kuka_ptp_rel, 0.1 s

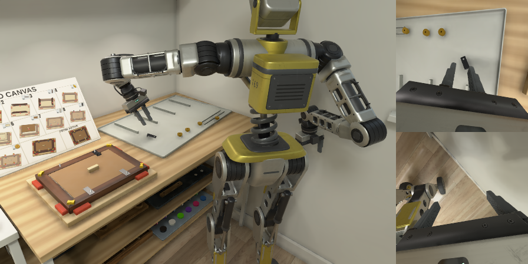R joints -52 12 5 135 0 -85 0, 112 -308 -15, -1 -20 -98, 11 -97 20, 110. L joints 44 79 -68 85 113 -74 28, 343 414 91, -13 -45 -88, -56 76 -31, 29. Torso joints 485. Base. Camera -826 439 637, 86 -20 -46, -21 -98 4

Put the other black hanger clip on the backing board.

L: PTP_REL {A1 0.35, A2 -2.56, A3 0.06, A4 -6.34, A5 3.37, A6 -4.70, A7 4.01}
